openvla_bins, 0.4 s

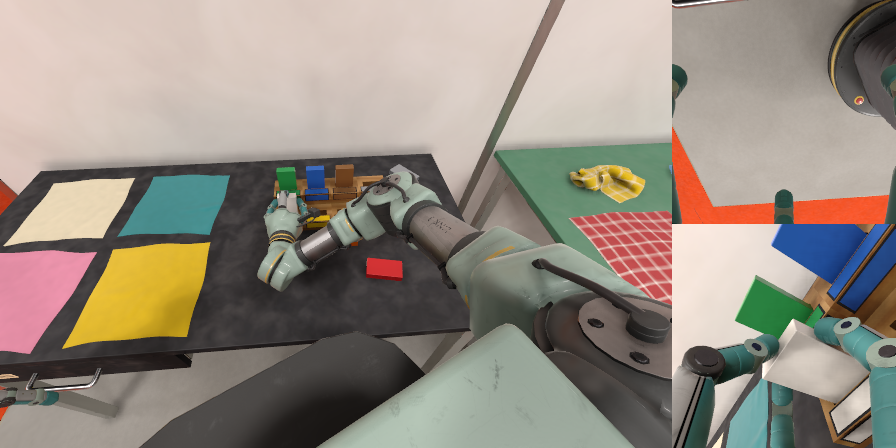R -133 -67 785, -7 -68 73, 1 73 68, 39, tips 0 -13 147, 31 16 149, -30 16 149. L -501 289 408, 0 66 76, 88 -36 31, 142, tips 0 82 147, 71 -41 147, -71 -41 147. Base. Head -28 49. Camera 1450, 0 -66 -75

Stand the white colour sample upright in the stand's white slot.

128 130 131 128 128 128 42 128 128 128 128 128 128 128 128 128 128 128 128 128 128 128 255 128 128 128 128 128 128 128 128 128 128 128 128 128 128
